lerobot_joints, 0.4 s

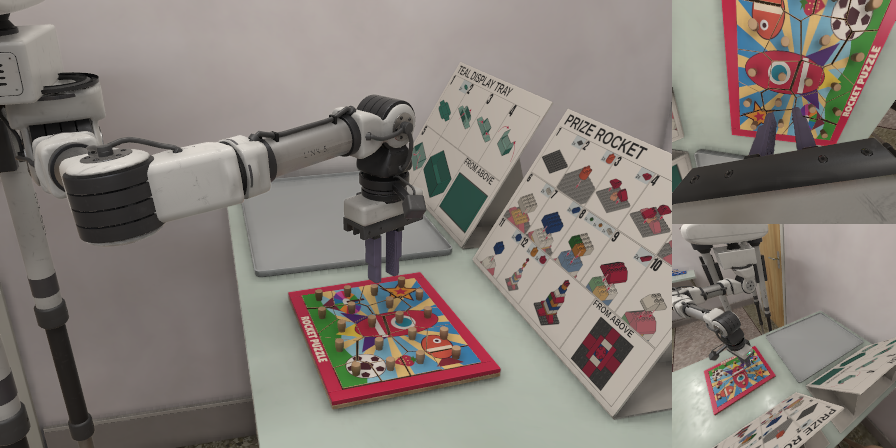R joints 76 96 -86 105 97 -92 94, 691 -189 81, 0 0 -100, -90 -44 0, 24. Torso joints 545. Base. Camera 472 -994 526, 17 90 -41, 98 -19 -2
{"j1.pos": 76.0, "j2.pos": 96.3, "j3.pos": -86.0, "j4.pos": 105.5, "j5.pos": 97.2, "j6.pos": -91.9, "j7.pos": 94.0, "grip.pos": 21, "t1.pos": 544.6, "forward.pos": 0.0, "left.pos": 0.0, "turn_left.pos": 0.0}

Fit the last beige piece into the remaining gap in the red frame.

{"j1.pos": 82.4, "j2.pos": 100.2, "j3.pos": -77.7, "j4.pos": 111.6, "j5.pos": 104.2, "j6.pos": -97.3, "j7.pos": 95.5, "grip.pos": 64, "t1.pos": 544.6, "forward.pos": 0.0, "left.pos": -0.1, "turn_left.pos": 0.0}
